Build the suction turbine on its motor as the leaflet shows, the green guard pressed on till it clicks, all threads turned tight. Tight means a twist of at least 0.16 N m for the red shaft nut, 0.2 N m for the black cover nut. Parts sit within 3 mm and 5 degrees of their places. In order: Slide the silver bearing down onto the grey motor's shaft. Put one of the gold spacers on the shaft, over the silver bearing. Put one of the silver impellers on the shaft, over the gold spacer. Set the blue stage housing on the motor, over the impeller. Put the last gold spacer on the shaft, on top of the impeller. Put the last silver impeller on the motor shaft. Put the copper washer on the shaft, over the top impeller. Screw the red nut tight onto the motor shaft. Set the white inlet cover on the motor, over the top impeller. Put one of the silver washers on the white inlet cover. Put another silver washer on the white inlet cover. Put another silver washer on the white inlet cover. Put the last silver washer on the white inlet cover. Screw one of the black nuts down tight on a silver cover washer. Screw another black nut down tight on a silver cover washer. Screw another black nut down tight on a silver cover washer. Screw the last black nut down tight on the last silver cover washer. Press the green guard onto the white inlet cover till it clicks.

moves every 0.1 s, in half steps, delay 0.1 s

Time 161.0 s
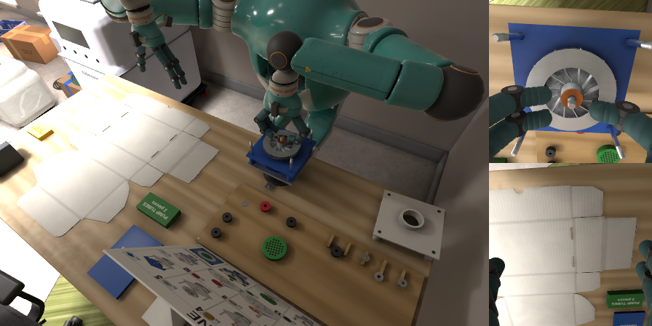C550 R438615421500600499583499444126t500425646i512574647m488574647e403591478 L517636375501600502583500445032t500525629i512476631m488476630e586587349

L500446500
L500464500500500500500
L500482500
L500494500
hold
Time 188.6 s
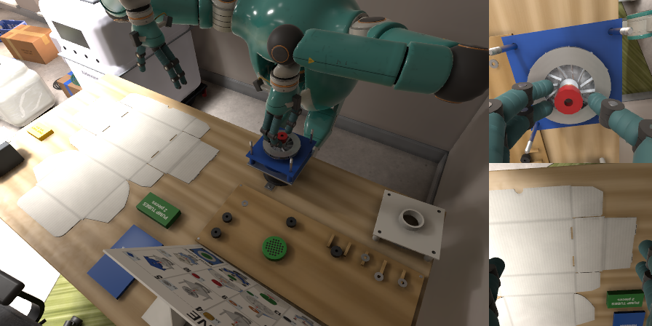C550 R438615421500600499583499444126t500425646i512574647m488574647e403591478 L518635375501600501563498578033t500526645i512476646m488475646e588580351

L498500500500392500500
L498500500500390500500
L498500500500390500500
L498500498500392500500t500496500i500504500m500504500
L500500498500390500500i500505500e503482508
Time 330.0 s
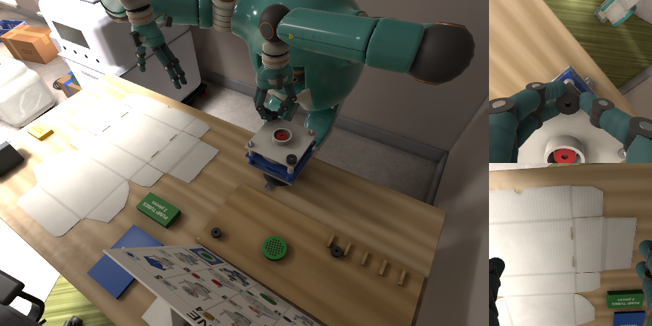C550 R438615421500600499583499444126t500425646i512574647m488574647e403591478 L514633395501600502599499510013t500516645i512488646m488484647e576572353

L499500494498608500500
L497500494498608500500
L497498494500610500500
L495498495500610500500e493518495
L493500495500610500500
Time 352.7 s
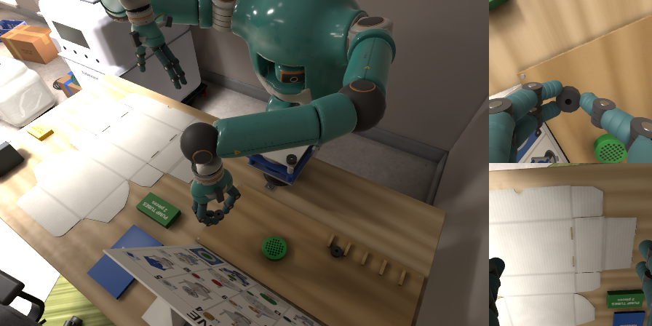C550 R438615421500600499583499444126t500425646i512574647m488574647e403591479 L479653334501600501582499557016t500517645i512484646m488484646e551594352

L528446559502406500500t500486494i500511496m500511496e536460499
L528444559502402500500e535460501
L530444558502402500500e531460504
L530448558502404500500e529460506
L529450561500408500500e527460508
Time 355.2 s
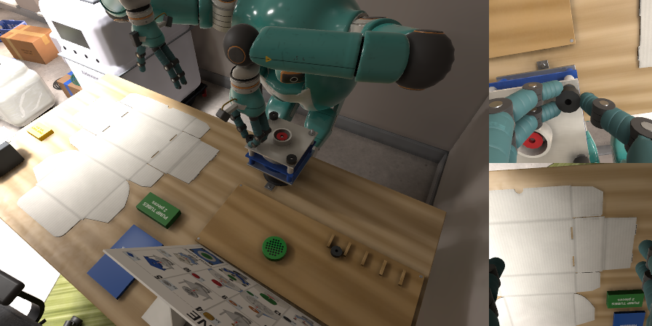C550 R438615421500600499583499444126t500425646i512574647m488574647e403591479 L498631371501600502430500571015t500517644i512485646m488484646e570574353

hold
L500504500
L500508500m500512495
hold
L500504500
hold
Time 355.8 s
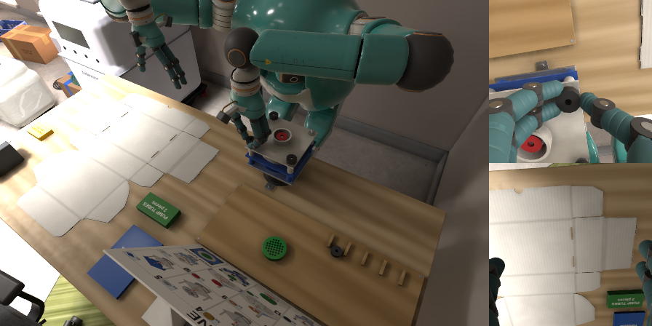C550 R438615421500600499583499444126t500425646i512574647m488574647e403591479 L498633371501600502430500571015t500517644i512485646m488484646e570574353

hold
L500500500500544500500t500484493i500512496m500514495
L500500502500588500500t500482492i500513495m500515494e499510496
L500500502500604500500t500481492i500514495m500516494
L500500500500606500500
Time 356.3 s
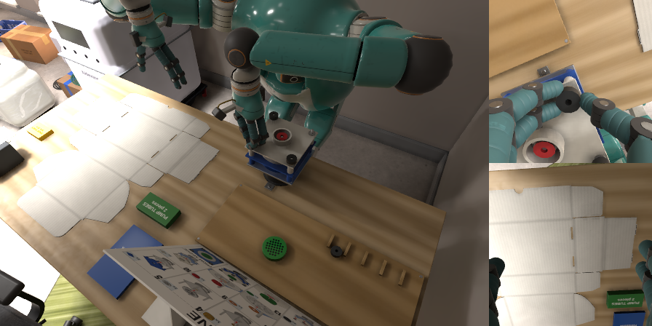C550 R438615421500600499583499444126t500425646i512574647m488574647e403591479 L498633371501600501457499590015t500517644i512485646m488484646e570575353

L502500500500606502500e503512495
L502500500500606500500
L502500500500604500500
L502500500500604500500
L502500498500606500500e499514496
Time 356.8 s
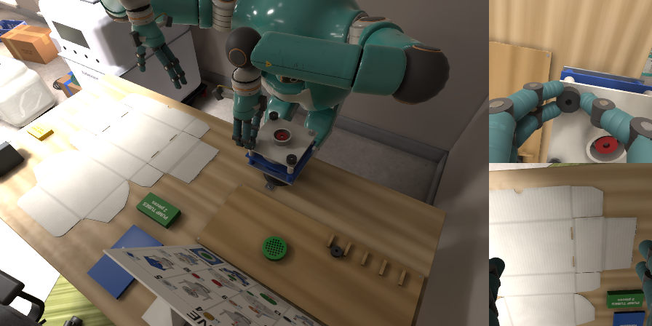C550 R438615421500600499583499444126t500425646i512574647m488574647e403591479 L498633371501600501553498585015t500517645i512485646m488484646e570580351

L502502498500606500500
L502500498500604500500
L500500498500606500500e495514497
L500500498500606500500
L500500498500606500500
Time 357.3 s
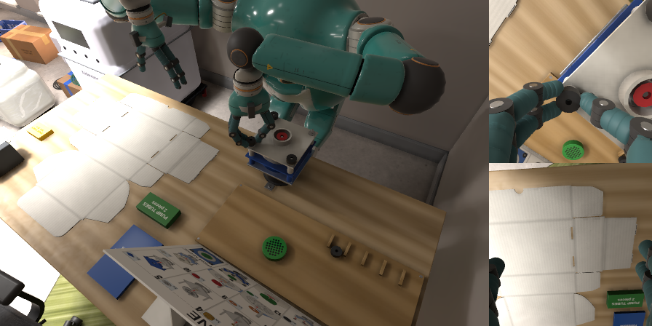C550 R438615421500600499583499444126t500425646i512574647m488574647e403591478 L499633371501600502600499501015t500517645i512485646m488485646e569584350

L499502496498604500500e498508498
L499500496498604500500
L498500498500606500500
L498502498500606498500
L498500498498606500500
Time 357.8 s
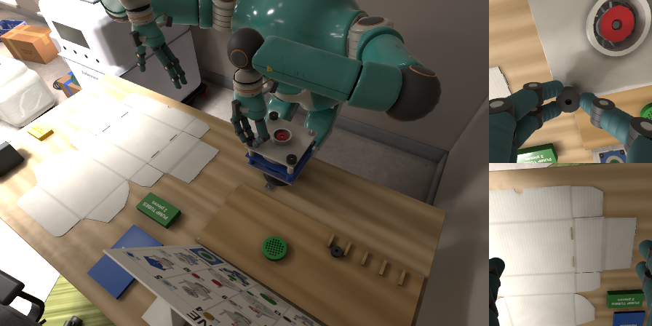C550 R438615421500600499583499444126t500425646i512574647m488574647e403591478 L499633371501600502555501416015t500517645i512485646m488484646e569588349

L498500498500606500500e496510499
L498502498500604500500
L496502499500604500500
L496500501498606500500e500498500
L496500501498606500500e504486501
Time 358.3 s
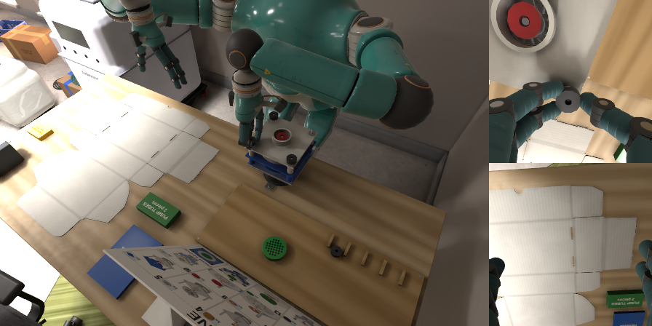C550 R438615421500600499583499444126t500425646i512574647m488574647e403591479 L498633370501600502459502409015t500516645i512485646m488484646e567592348

L498502500500606500500
L498500500500606500500t500486494i500511496m500512496e498510498
L498500500500604500500t500495498i500504499m500504499
L498502502500598500500t500501500i500499500m500499500
L498502500500560500500t500502500i500498500m500498500
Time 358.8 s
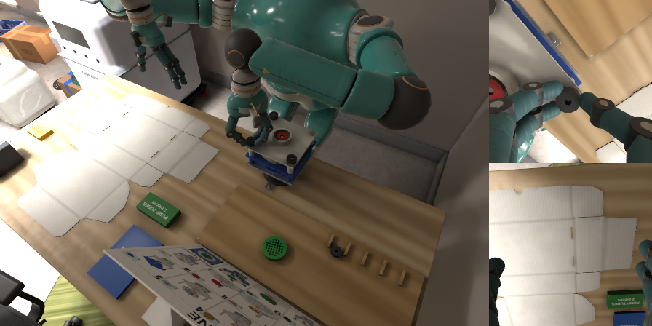C550 R438615421500600499583499444126t500425646i512574647m488574647e403590479 L498633371501600502401501485015t500517645i512485647m488484646e566592348

Re500502500 L498502500500510500500t500503500i500497500m500497500e502496500
L500500500500454500500t500504500i500496500m500496500e506488501
L502498500500412500500t500504501i500494500m500496500
L502498498500394500500i500496500
L502500498500390500500t500502500e506482503
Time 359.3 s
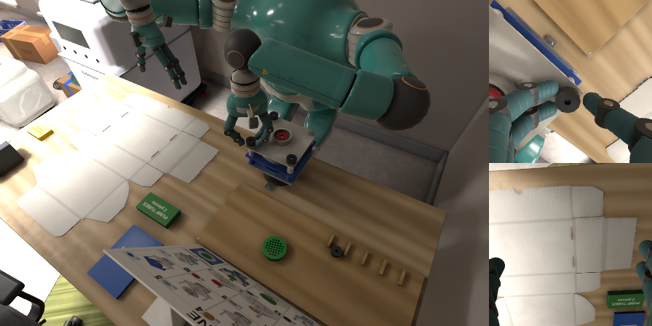C550 R438615421500600499583499444126t500425646i512574647m488574647e403591479 L498633371501600502403502477025t500522645i512479647m488479647e566592348

L502500498500390500500
L502500500500390500500t500501500
L500500500500390500500t500501500
L502500500500392500500e506482503
L502500500500390500500
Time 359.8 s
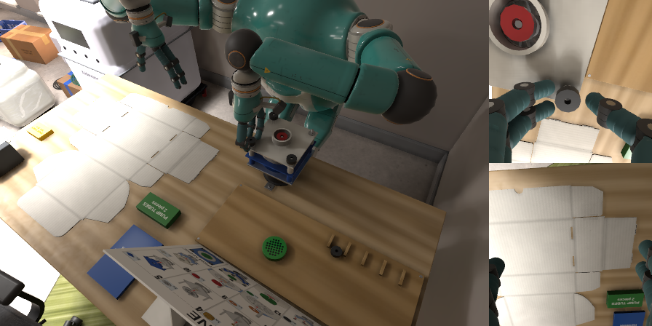C550 R438615421500600499583499444126t500425646i512574647m488574647e403591478 L498633370501600502471502404029t500524645i512477647m488477647e568588349

L502500502500390500500
L502502502500392500500e505484503
L500500502500392500500
L500500502500390500500
L500500502500390500500e505486503
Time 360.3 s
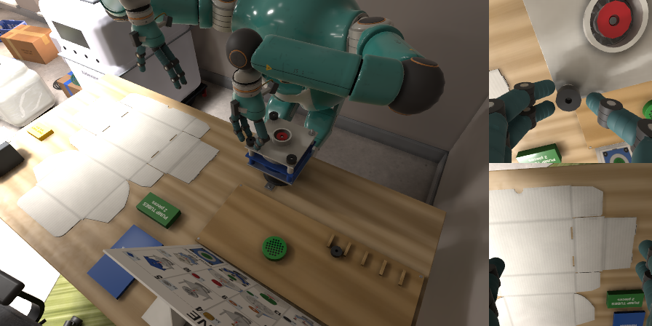C550 R438615421500600499583499444126t500425646i512574647m488574647e403591479 L498633371501600501568500427030t500524645i512477647m488477647e569584350

L500498502500390502500
L500500502500390500500
L500500502502392500500e503482506
L498500502500392500500
L498500502500390500500
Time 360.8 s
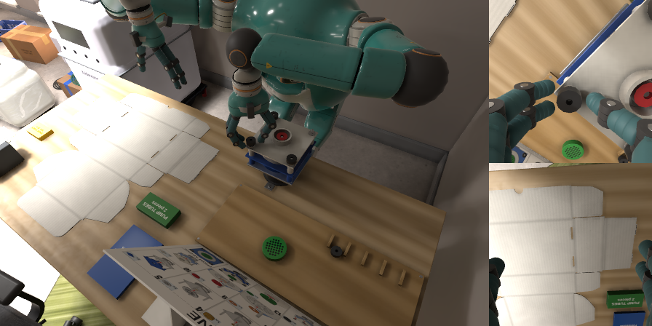C550 R438615421500600499583499444126t500425646i512574647m488574647e403591479 L498633371501600502598499522030t500524645i512477647m488477647e570580351

L498500502500390500500e503482506
L498500500500392500500
L498500500500392500500
L498500500500390500500e503484506
L498500498500390500500
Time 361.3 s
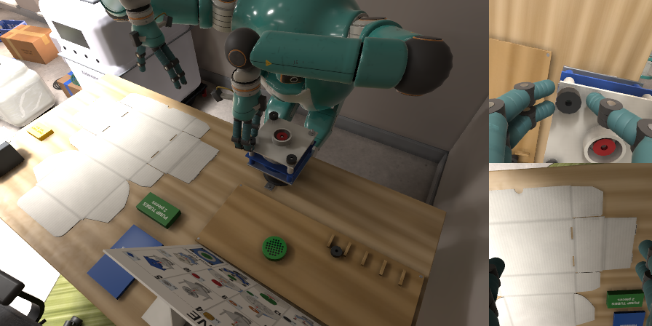C550 R438615421500600499583499444126t500425646i512574647m488574647e403591479 L498633372501600502531498595030t500524645i512477647m488477647e570575353

L498500498500390500500e503480508
L500500498500392500500t500496500i500505500m500504500
L500498498500392500500t500495500m500505500
L498500498500398500500i500506500m500505500e501482508
L500500500498436500500t500495500i500506500m500505500
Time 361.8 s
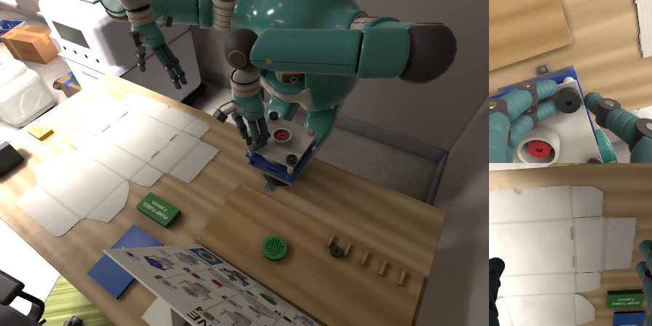C550 R438615421500600499583499444126t500425646i512574647m488574647e403591479 L498633371501600502434499575024t500521645i512480647m488480647e570571354

L500500500498478500500t500495500i500506500m500501500
L500500500t500495500i500506500
Lt500497499i500503499m500504499
L500500500500508500500t500490495i500509496m500511496
L500500502500546500500t500486493i500512494m500514495
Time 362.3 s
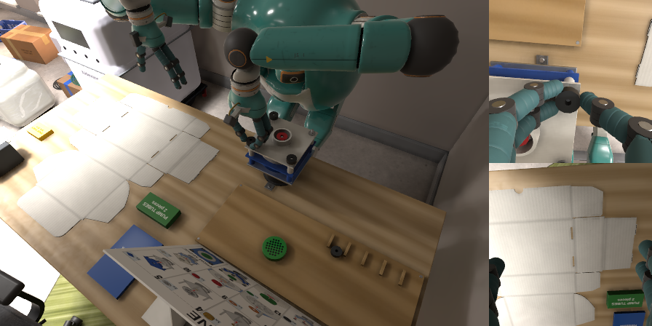C550 R438615421500600499583499444126t500425646i512574647m488574647e403591479 L498633371501600501415500553016t500517646i512485648m488481647e570569355

L500500502500588500500i500512495
L500500502500606500500t500486494e501518492
L500500502500608500500
L502498502500610500500t500485494i500512495m500513496e501514494
L502498500500610500500
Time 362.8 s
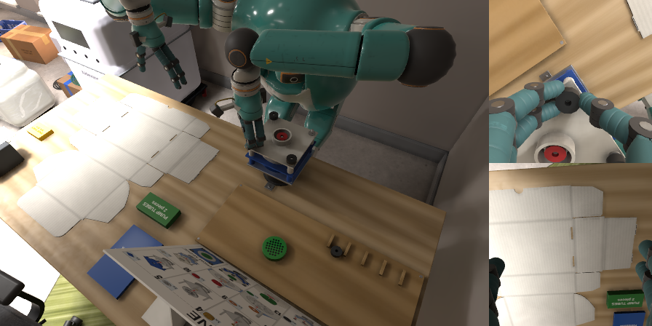C550 R438615421500600499583499444126t500425646i512574647m488574647e403591479 L498633371501600501475499597014t500516645i512486646m488483646e570573353

L502500500500610500500t500484493i500513495m500514495
L502500500500610500500t500483493e501512496
L502500500500608500500i500514495
L502498498500608500500t500482492
L502500498500610500500i500514494m500514494
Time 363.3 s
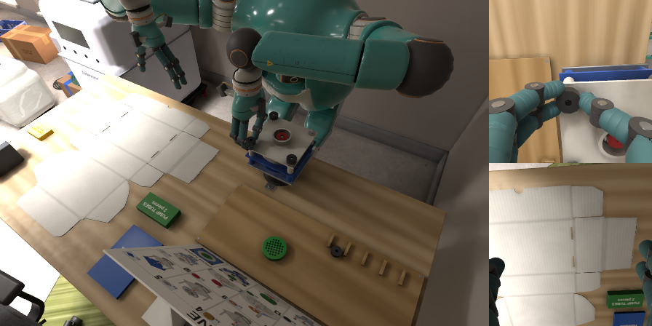C550 R438615421500600499583499444126t500425646i512574647m488574647e403591479 L498633372500600501571499571013t500516645i512486646m488484646e570577352

L502500498500610498500e495512497
L501500496500610498500t500480491i500516493m500516494
L499500496500610500500
L499500496500610500500
L499498496500608500500e499512496
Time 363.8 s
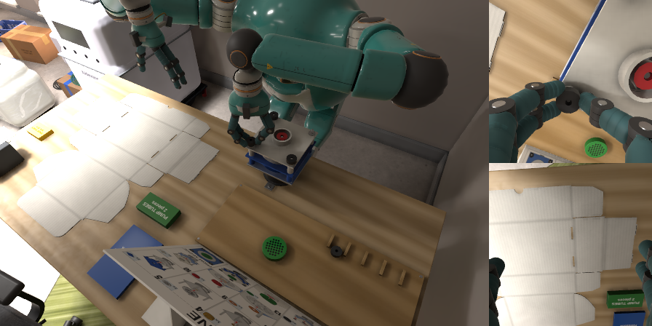C550 R438615421500600499583499444126t500425646i512574647m488574647e403591479 L499633371501600502597500475013t500516645i512487646m488484646e570582350

L497500496500608500500
L497500496498608500500
L497500496498610500500e494510499
L495500497500610500500
L496498499500608500500
